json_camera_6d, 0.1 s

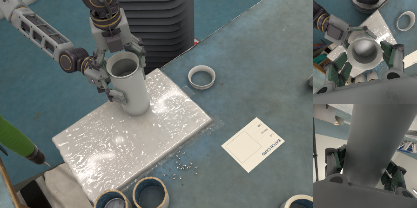R -71 -54 797, 84 38 -38, 52 -75 40, 89. L -89 -107 720, 12 53 84, 96 -29 4, 88. Camera 742, -12 -53 -84
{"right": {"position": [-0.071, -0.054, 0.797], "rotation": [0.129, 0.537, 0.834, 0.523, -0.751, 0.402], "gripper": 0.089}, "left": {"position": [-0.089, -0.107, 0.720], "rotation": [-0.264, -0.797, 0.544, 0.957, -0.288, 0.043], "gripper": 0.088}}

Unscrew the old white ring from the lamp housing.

{"right": {"position": [-0.071, -0.054, 0.797], "rotation": [0.131, 0.531, 0.837, 0.524, -0.754, 0.396], "gripper": 0.079}, "left": {"position": [-0.089, -0.108, 0.721], "rotation": [-0.603, -0.631, 0.487, 0.788, -0.565, 0.243], "gripper": 0.080}}
